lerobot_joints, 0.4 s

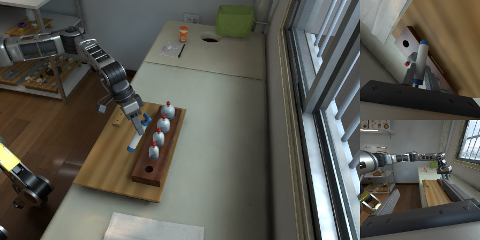R joints 42 26 -10 98 -61 87 -60, 423 -90 980, -17 98 -7, 95 18 25, 110. L joints 92 50 -88 80 -99 73 -97, 597 306 835, 40 -4 -92, -72 61 -34, 24. Torso joints 242. Base. Camera 973 -232 1510, -28 66 -69, 90 43 5
{"right_j1.pos": 41.9, "right_j2.pos": 25.6, "right_j3.pos": -9.9, "right_j4.pos": 98.1, "right_j5.pos": -61.5, "right_j6.pos": 87.2, "right_j7.pos": -60.2, "right_grip.pos": 100, "left_j1.pos": 92.3, "left_j2.pos": 50.4, "left_j3.pos": -87.8, "left_j4.pos": 80.0, "left_j5.pos": -99.2, "left_j6.pos": 72.9, "left_j7.pos": -96.9, "left_grip.pos": 22, "t1.pos": 241.9, "forward.pos": 0.0, "left.pos": 0.0, "turn_left.pos": 0.0}

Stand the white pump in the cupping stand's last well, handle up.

{"right_j1.pos": 41.9, "right_j2.pos": 25.6, "right_j3.pos": -9.9, "right_j4.pos": 98.1, "right_j5.pos": -61.5, "right_j6.pos": 87.2, "right_j7.pos": -60.2, "right_grip.pos": 100, "left_j1.pos": 93.6, "left_j2.pos": 47.4, "left_j3.pos": -91.1, "left_j4.pos": 84.0, "left_j5.pos": -110.9, "left_j6.pos": 69.6, "left_j7.pos": -100.9, "left_grip.pos": 0, "t1.pos": 241.9, "forward.pos": 0.1, "left.pos": 0.0, "turn_left.pos": 0.0}
